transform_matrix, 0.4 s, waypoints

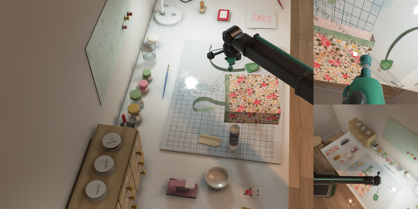R 1020 41 132, 0 0 -100, 99 -17 -1, 0. Camera 24 951 1502, 57 -30 -76, -55 -83 -8
matrix: 0.169 0.986 -0.005 1.020 0.986 -0.169 0.003 0.041 0.002 -0.005 -1.000 0.132; gripper: 0.000

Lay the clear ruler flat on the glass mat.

matrix: 0.586 0.810 -0.003 1.053 0.810 -0.586 -0.003 0.027 -0.004 -0.001 -1.000 0.119
